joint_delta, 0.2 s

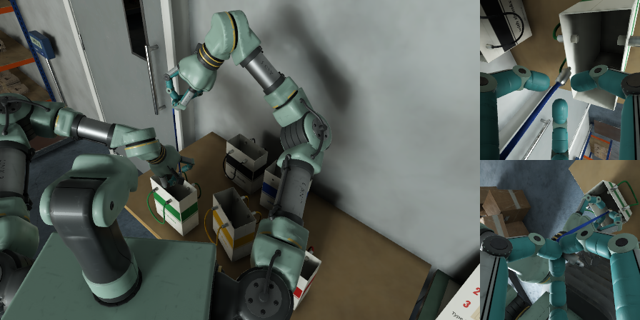R joints 104 19 -55 81 -113 117 -36, 503 11 1367, 8 57 -82, -32 -76 -56, 3, tips 0 -6 130, 10 2 133, -11 3 133. L joints 108 26 -105 121 -132 76 -118, 506 24 1107, 46 -24 -86, -83 25 -51, 26, tips 0 21 133, 18 -10 133, -19 -11 132. Torso joints 453. Base. Camera -170 -163 1801, 73 0 -68, 5 -100 6

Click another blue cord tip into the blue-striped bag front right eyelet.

R500500500501500500500497t500501499i490498494m511498494 L480493492493477490510493t500497500i495502500m504502500 B500500500
